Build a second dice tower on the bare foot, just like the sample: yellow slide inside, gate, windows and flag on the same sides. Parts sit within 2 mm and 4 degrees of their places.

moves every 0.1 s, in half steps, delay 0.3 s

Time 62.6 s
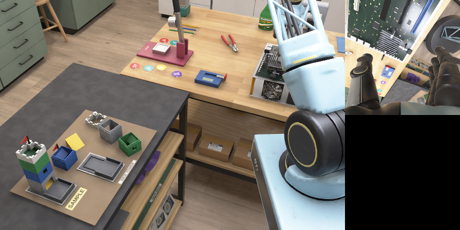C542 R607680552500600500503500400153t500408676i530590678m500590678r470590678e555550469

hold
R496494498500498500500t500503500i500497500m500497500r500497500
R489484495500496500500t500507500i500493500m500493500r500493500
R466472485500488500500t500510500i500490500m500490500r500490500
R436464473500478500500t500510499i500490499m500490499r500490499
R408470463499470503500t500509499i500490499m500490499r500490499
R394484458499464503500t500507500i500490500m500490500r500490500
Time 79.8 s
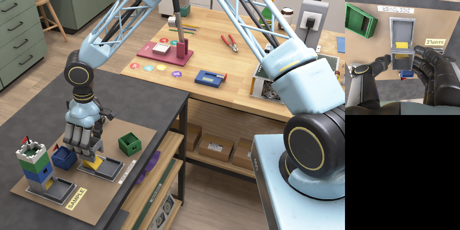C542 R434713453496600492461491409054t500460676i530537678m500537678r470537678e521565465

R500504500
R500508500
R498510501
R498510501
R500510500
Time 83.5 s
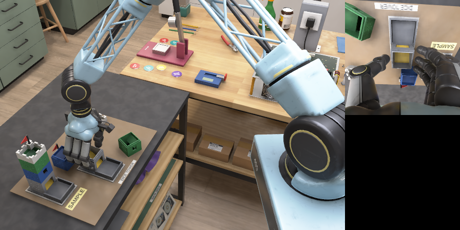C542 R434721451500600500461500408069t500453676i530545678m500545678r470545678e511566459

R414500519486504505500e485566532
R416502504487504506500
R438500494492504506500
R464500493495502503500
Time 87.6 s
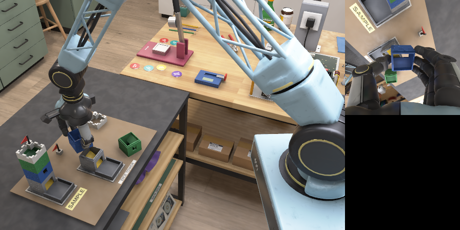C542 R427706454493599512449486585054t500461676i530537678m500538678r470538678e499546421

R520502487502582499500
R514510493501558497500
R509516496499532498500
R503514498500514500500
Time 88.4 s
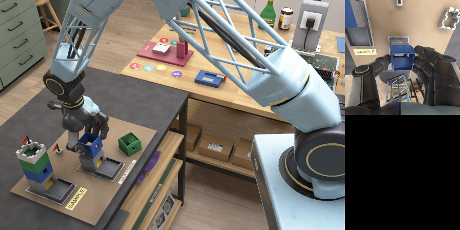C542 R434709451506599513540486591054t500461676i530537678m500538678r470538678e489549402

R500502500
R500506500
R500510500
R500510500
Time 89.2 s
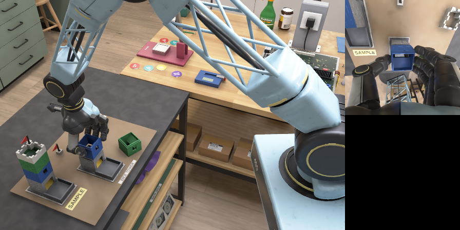C542 R434711451506599513539486591054t500461676i530537678m500538678r470538678e488550402

Rt500504500i500498500m500498500r500498500
R500498500t500499500i500501500m500501500r500501500
hold
Rt500499500i500501500m500501500r500501500
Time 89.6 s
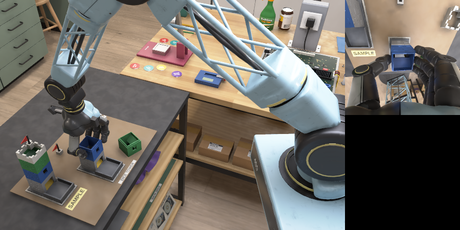C542 R434712451506599513539486591054t500461676i530538678m500538678r470538678e487551402

Ri500501500m500501500r500501500
Rt500498500i500502500m500502500r500502500
Rt500497500i500503500m500503500r500503500
Rt500499500i500501500m500501500r500501500
R500494500t500497500i500503500m500503500r500503500
R500486500t500494500i500506500m500506500r500506500
R500466500t500493500i500506500m500506500r500506500
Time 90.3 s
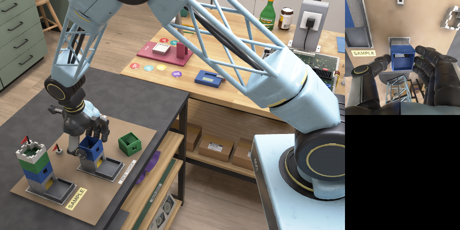C542 R434712451506599513539486591060t500458676i530540678m500541678r470541678e487551402

R501446502t500495500
R517438510497508499500
R535444523494516502500e545458520
R562470542493528504500i500501500e547466541
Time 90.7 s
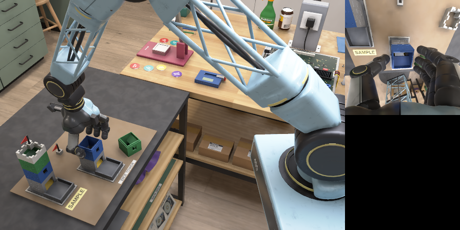C542 R434709451506599513539486591070t500453676i530545678m500545678r470546678e489549401

R588502559490540507500e544478557
R600538563488544508500e533498574
R599564564490544509500e525516587
R577578550493534507500e510530583
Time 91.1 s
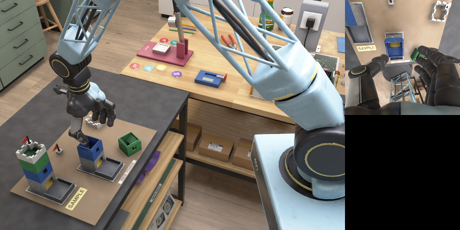C542 R442698456505599509550489586073t500451676i530547678m500547678r470547678e498540405

R550576531495522503500e498538569
R524556515498512501500
R509532506
R503512501
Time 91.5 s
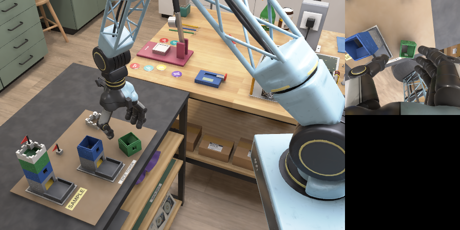C542 R461710468501600501574499567073t500451676i530547678m500547678r470547678e503543422

hold
hold
hold
R497508499
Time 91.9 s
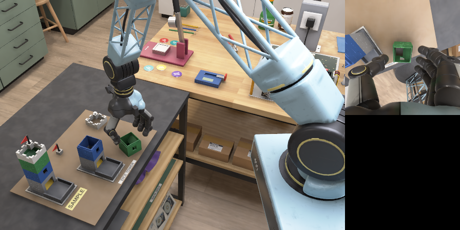C542 R464718470500600500577500563073t500451676i530547678m500547678r470547678e501548428

R497518499
R498526501
R500528500t500502500i500498500m500498500r500498500
R500526500t500505500i500495500m500495500r500495500
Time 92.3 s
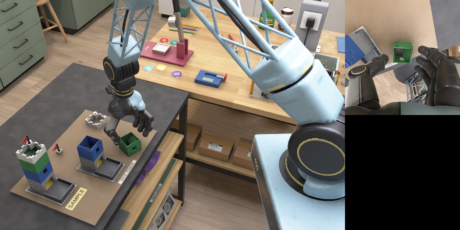C542 R464719470500600500577499563073t500451676i530547678m500547678r470547678e501548428

R500520500t500509500i500491500m500491500r500491500
R500512500t500506500i500495500m500495500r500495500
R500506500t500505500i500495500m500495500r500495500
Rt500501500i500500501m500499500r500499500
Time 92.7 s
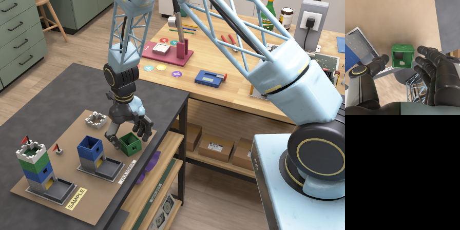C542 R464725471501600500577499563068t500453676i530544678m500544678r470544678e498552430

Rt500504499i500498500m500497500r500498500
Rt500502500m500498500
Rt500501500i500499500m500499500r500499500
Rt500506499i500497499m500497499r500497499
R500494500t500512498i500494499m500494499r500494499
R499484498500498500500t500515497i500492499m500492499r500492499
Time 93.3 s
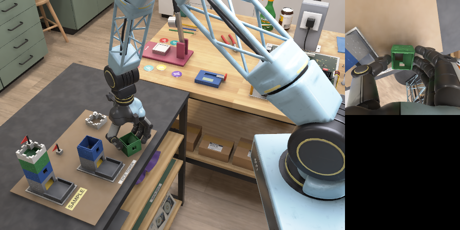C542 R464726471500600500577499563056t500459676i530539678m500539678r470539678e497554431

R496460493500488500500i500493499m500492499
R488434486500472500500i500492499m500491499r500492499
R476412475500446500500t500512498i500493499m500492499r500493499
R465404463500420500500t500511498i500494499m500493499r500494499
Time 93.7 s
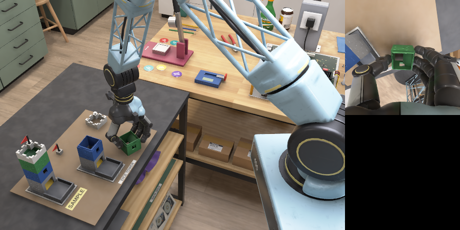C542 R464724470500600500576500565054t500461676i530538678m500538678r470538678e498553430

R457406457499402498500t500510498i500495499m500494499
R452416458499394498500t500509498r500495499e548458492
R447440461499392498500i500496499m500495499e536478507
R445464465500392500500t500508498e520496518
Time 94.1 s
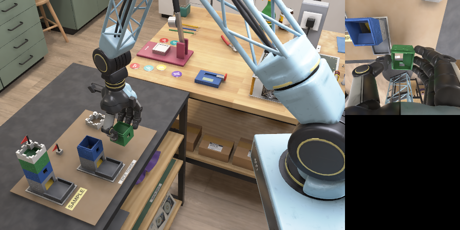C542 R458705464500600501539499592053t500461676i530537678m500537678r470537678e506541424

R441484470500392500500
R440496475499394498500t500509498
R444502478497404499500
R452504482498420501500
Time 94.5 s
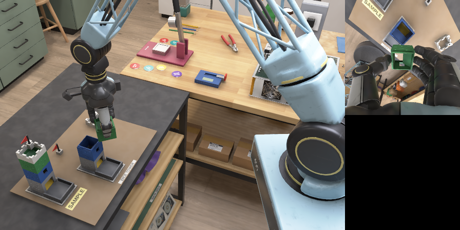C542 R446694456500600501459499591054t500460676i530537678m500537678r470537678e513535423

R471510488499448503500
R484514494500474500500
R493512497500490500500
hold
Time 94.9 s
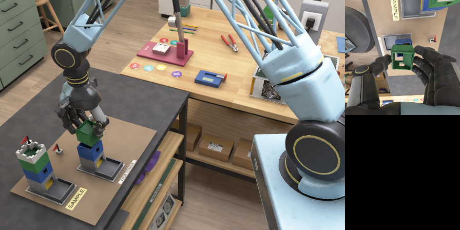C542 R435694451500600501411500546054t500460676i530537678m500537678r470537678e512540430

hold
hold
hold
R501504502
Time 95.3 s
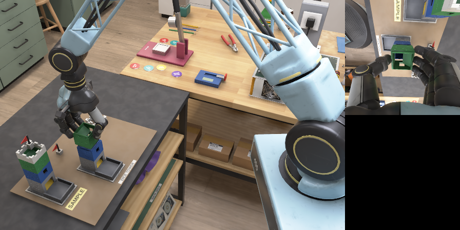C542 R434696451500600500408500539054t500460676i530537678m500537678r470537678e510542431

R504508502
R504510502
R501508502
R500508500
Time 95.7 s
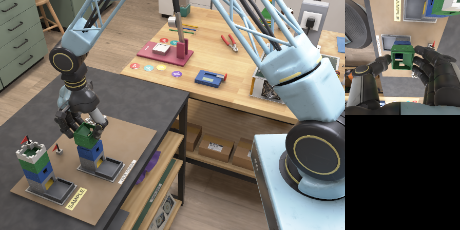C542 R434697451500600500408499540054t500460676i530537678m500537678r470537678e510542431

R499508498
R499508498
R500508500t500508498m500496499r500496499
Rt500503500i500499500m500499500r500499500
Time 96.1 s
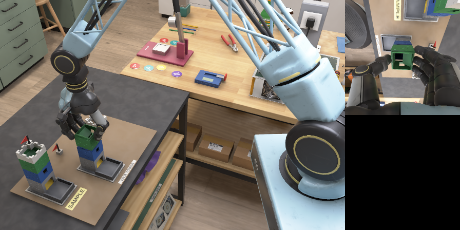C542 R434699451500600500408500540054t500460676i530537678m500537678r470537678e510543432

R500500500t500499500i500501500m500501500r500501500
hold
Rt500499500i500501500m500501500r500501500
Rt500499500i500501500m500501500r500501500
Rt500497500i500503500m500503500r500503500
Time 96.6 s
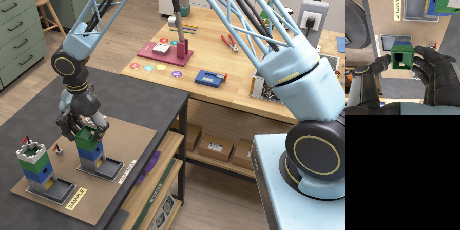C542 R434700451500600500408499540058t500458676i530539678m500539678r470539678e509544432

Rt500496500
Rt500497500m500503500
R502498499t500499500
R502490499t500496500i500504500m500504500r500504500
R501480502t500495500i500506500m500506500r500506500
R505466514t500495500
R511462534500502500500
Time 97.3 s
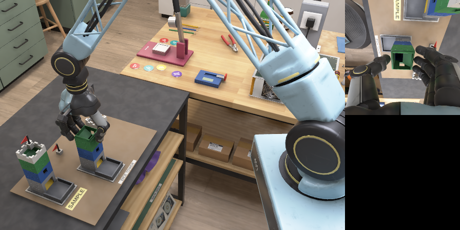C542 R434700451500600500408499540063t500456676i530541678m500542678r470541678e509544432

R519480567500504500500i500502500e530500533
R524512597500508500500r500501500
R519548618499510498500
R505572622499508498500
